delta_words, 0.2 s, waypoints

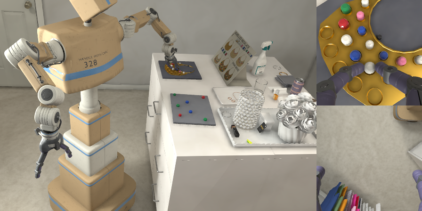R -324 894 854, 0 100 0, 62 0 79, 126, tips 0 -74 146, 0 74 147. L 205 1032 2025, 26 84 47, 87 0 -49, 15, tips 0 17 146, 0 -15 147. Base. Camera 1071, 5 56 83, 100 -9 0

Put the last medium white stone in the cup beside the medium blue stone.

R right 0 L down 5 tipaway 0 close 14t500498499i500503499 B500500500
